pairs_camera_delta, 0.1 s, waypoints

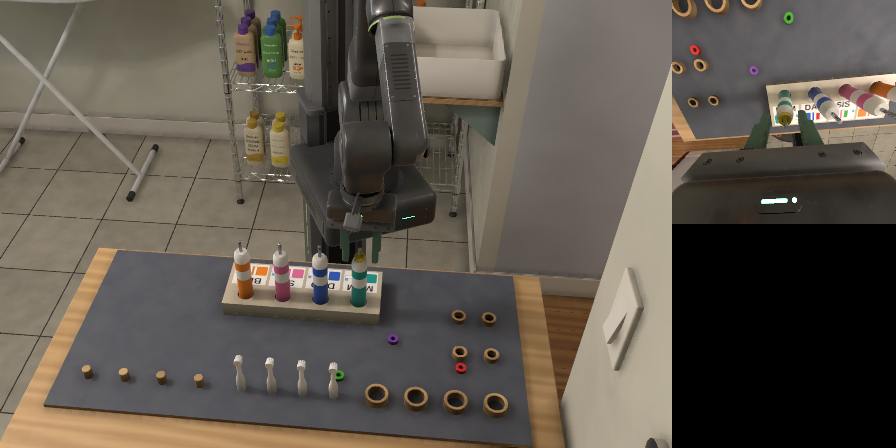R 42 51 1263, 0 76 65, -99 -7 8, 40. Base. Camera 1026, 0 -76 -65

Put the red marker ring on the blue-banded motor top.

position x=+19 y=+25 z=-28 rotation rx=+0.0 ry=+0.2 rz=-0.2 | base forward=+0 left=+0 turn_left=+0.0
